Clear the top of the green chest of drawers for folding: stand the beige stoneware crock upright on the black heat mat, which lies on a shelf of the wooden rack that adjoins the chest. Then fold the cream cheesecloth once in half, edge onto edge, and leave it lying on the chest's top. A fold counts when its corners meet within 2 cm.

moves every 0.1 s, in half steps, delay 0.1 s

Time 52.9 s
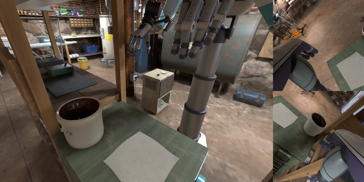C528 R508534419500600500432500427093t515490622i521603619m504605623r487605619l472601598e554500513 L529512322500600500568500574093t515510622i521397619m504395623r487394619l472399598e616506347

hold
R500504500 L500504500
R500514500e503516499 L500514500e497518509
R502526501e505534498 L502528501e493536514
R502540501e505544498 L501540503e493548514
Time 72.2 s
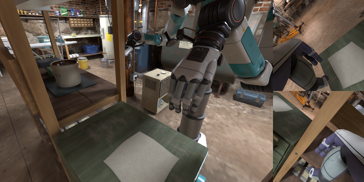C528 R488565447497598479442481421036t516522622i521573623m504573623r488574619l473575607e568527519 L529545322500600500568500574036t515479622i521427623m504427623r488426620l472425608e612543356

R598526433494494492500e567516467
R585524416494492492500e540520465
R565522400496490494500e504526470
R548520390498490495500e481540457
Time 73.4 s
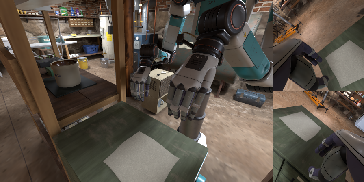C528 R510576378509599487447493415036t516522622i521573623m504573623r488574619l473575607e558551478 L529551321500600505569497572036t515479622i521427623m504427623r488426620l472425608e615542354

R479494386513510494500e412494390 L506578496513506500500e535508498
R484494395511510493500e424484397 L507578498512506502500
R490494409510508491500e433476413 L508568501509504503500
R495494426507508492500e442472430 L509556499507504505500
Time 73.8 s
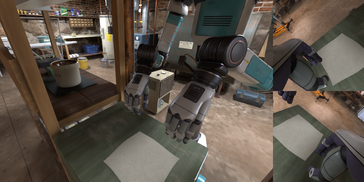C528 R507576354514599496441505419036t516522622i521573623m504573623r488574619l473575607e539550454 L530567321500599514572490568036t515479622i521427623m504427623r488426620l472425608e622543352

R498496446506506494500e452474451 L506544500
R501498462504504495500e463480466 L504530501501502503500
R500498481e481488483 L502514501
Re495496496
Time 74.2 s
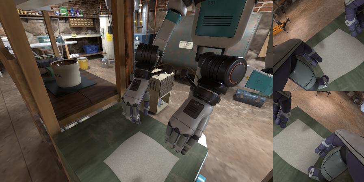C528 R506575343518598500438511422036t516522622i521573623m504573623r488574619l473575607e528544442 L531576321498599517574490567036t515479622i521427623m504427623r488426620l472425608e626545354

hold
hold
hold
hold
R500500500
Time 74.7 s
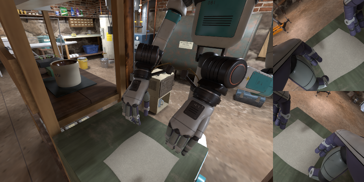C528 R506575343518598499438511422036t516522622i521573623m504573623r488574619l473575607e528544441 L531576321498599517574490567036t515479622i521427623m504427623r488426620l472425608e626545354

hold
R500500500
R500500500
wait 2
R502516501 L500516500
R502536501 L500536500
R503552503 L498552499
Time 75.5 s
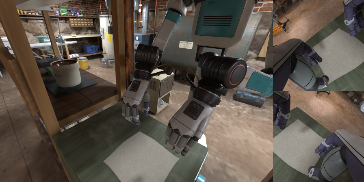C528 R506577342518598499438511422036t516522622i521573623m504573623r488574619l473575607e528544442 L531577321498599517574490567036t515479622i521427623m504427623r488426620l472425608e626545355

R503558503500502500500 L498556499
R504558501 L500556500
R502550501 L500550500500500500500
R502538501 L500538500
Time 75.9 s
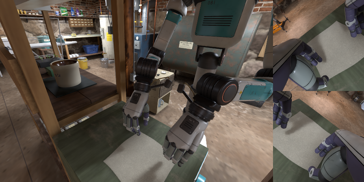C528 R507589343519598499438511423036t516522622i521573623m504573623r488574619l473575607e531546443 L530589320498599517574490567036t515479622i521427623m504427623r488426620l472425608e627546357

R501528503 L500526500
R499514502 L501514503
R500504500
hold
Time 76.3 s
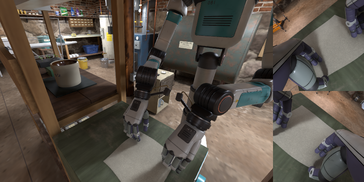C528 R507595343518598499438511423036t516522622i521573623m504573623r488574619l473575607e532546443 L530596320498599517574490567036t515479622i521427623m504427623r488426620l472425608e627546358

L500498500
Rm500501500
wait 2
L500498500
hold
L500498500
Rm499501500
hold
L500500500
L499504502
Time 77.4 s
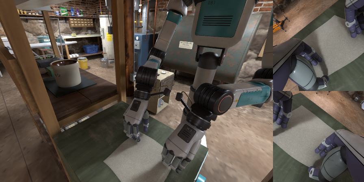C528 R507596343518598499438511423036t516522622i521573623m503573623r488574619l473575607e532546443 L530595320498599517574490567036t515479622i521427623m504427623r488426620l472425608e626546358

R502502501 L499506502
L501506503
Rm501500500 L501506503
R500504500
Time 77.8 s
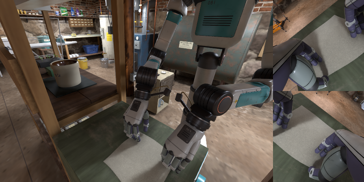C528 R507596343518598499438511423036t516522622i521573623m503574623r488574619l473575607e532546443 L530596320498599516574491567036t515479622i521427623m504427623r488426620l472425608e626546358

L501506503
R502502501
hold
hold
Lm500498501
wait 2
R514502515m500501501 L515506516
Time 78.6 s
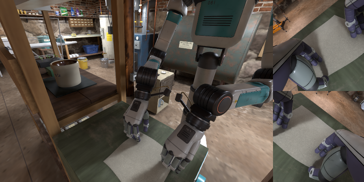C528 R507596343518598499438511423036t516522622i521573623m504573622r488574619l472575607e532546443 L530596320497599516574491567036t515479622i521427623m504428622r488426620l472425608e626547358

R527502531 L529506532
R538502543 L541508545
R543504547 L546508548
R545504548501498498500 L548508551m499500501
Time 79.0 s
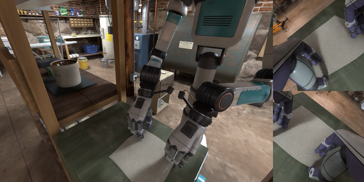C528 R512596348518598499438510423036t516522622i521573623m504574623r488574619l472575607e535548449 L535596326497599516574491567037t515479622i521427623m504426623r488426620l472425608e632548362

R546502548m499500500 L548508551503498499500
R546502550 L548508551
R546502548 L550508552m500501500
R543502545 L548510549
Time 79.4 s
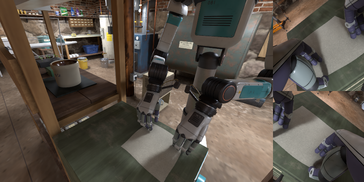C528 R521596358518598499438510422037t516522622i521573623m504574623r488574619l472575607e540550460 L544596336496599516573492567037t515479622i521427623m504426623r488426620l472425608e643550369

R540502544 L543508545
R533502537502498501500m500499500 L537508539m500501500
R524502528 L528508529
R514502514 L517508517
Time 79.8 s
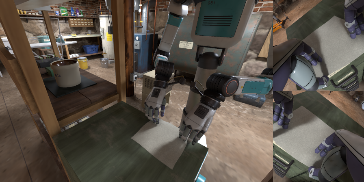C528 R529596367518598499439510422036t516522622i521573623m503574623r488574619l472575607e545551469 L552596345496599516573492567037t515479622i521427623m504426623r488426620l472425608e652550375

R505502504501500498500m501500500
hold
hold
Lm500500501
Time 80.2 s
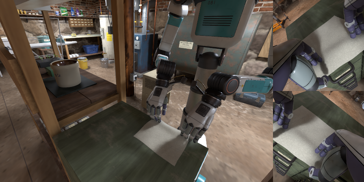C528 R531596369518598499439511422036t516522622i521573623m504573623r488574619l472575607e546551471 L554596347496599516573492567036t515479622i521427623m504427622r488426620l472425608e654550377

hold
hold
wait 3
Rm499501501 Le506494472
Le513484439
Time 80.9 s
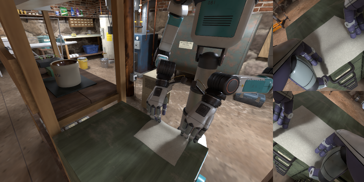C528 R531596369518598499439511422036t516522622i521573623m504573623r488574619l472575607e546551471 L554596347497599516573492567036t515479622i521427623m504427623r488426620l472425608e654550377

Lm500499501e513476422
Le509472420
Le505468421
Le500466423
